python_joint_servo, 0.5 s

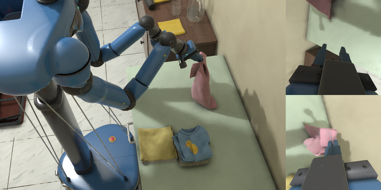R joints -36 24 104 -22 -88 -59, 605 67 1096, 71 5 -70, 70 -6 71, 4. L joints 8 -2 128 13 -96 -90, 493 223 999, 50 -15 -85, -87 -9 -49, 40. Torso joints 735. Base. Camera 254 -877 2172, 4 58 -81, 99 -13 -5
right.servo_j([-0.636, 0.426, 1.816, -0.388, -1.535, -1.026])
right.gripper.move(0.004)
left.servo_j([0.136, -0.036, 2.226, 0.222, -1.680, -1.575])
left.gripper.move(0.040)
torso.move(0.735)
base.move(0.000, 0.000, 0.000)

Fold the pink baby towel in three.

right.servo_j([-0.688, 0.250, 1.942, -0.370, -1.609, -0.984])
right.gripper.move(0.000)
